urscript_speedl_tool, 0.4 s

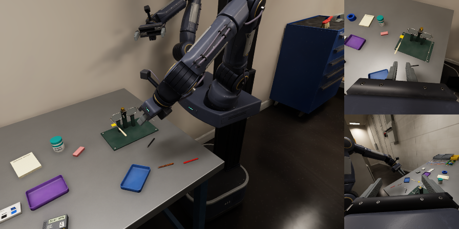R -111 228 1007, -3 7 -100, -99 11 4, 110. L -109 408 608, -55 77 31, 56 7 83, 22. Camera 570, -2 54 84, 100 4 0

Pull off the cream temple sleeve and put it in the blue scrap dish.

speedl(in_tool([0.000, 0.001, 0.000, 0.00, 0.00, 0.00]), a=5) # right
rq_move(0) # right
speedl(in_tool([0.050, -0.061, 0.129, -0.47, -0.18, 0.42]), a=5) # left
rq_move(203) # left
